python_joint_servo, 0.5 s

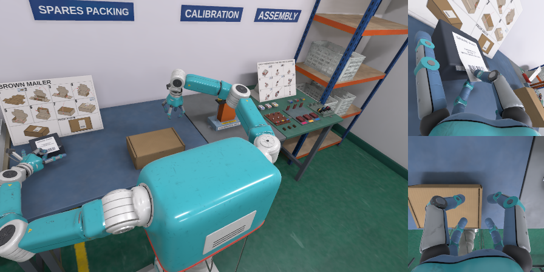R joints 96 40 -69 79 -90 93 17, 553 -120 979, 16 0 -99, -73 -67 -11, 56, tips 0 -34 123, 34 0 123, 0 34 123, -34 0 123. L joints 25 63 -20 71 -40 33 -79, 617 471 860, 83 -51 -24, 20 -13 97, 0, tips 0 5 122, 89 0 114, 0 -5 122, -86 0 117. Torso joints 359. Base. Camera -345 338 1663, 62 -47 -63, -51 -85 14
right.servo_j([1.683, 0.693, -1.199, 1.387, -1.575, 1.632, 0.305])
right.gripper.move(0.056)
right.move_thumb(0.000, -0.034, 0.123)
right.move_index(0.034, 0.000, 0.123)
right.move_middle(0.000, 0.034, 0.123)
right.move_ring(-0.034, 0.000, 0.123)
left.servo_j([0.439, 1.101, -0.350, 1.235, -0.707, 0.583, -1.380])
left.gripper.move(0.000)
left.move_thumb(0.000, 0.005, 0.122)
left.move_index(0.089, 0.000, 0.114)
left.move_middle(0.000, -0.005, 0.122)
left.move_ring(-0.086, 0.000, 0.117)
torso.move(0.359)
base.move(0.000, 0.000, 0.000)

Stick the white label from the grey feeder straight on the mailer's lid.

right.servo_j([1.680, 0.692, -1.200, 1.388, -1.576, 1.630, 0.306])
right.gripper.move(0.055)
right.move_index(0.035, 0.000, 0.123)
right.move_middle(0.000, 0.035, 0.123)
right.move_ring(-0.033, 0.000, 0.123)
left.servo_j([0.374, 1.300, -0.313, 1.393, -0.626, 0.565, -1.273])
left.move_thumb(0.000, -0.004, 0.117)
left.move_index(0.080, 0.000, 0.120)
left.move_middle(0.000, 0.006, 0.114)
left.move_ring(-0.085, 0.000, 0.117)
torso.move(0.360)
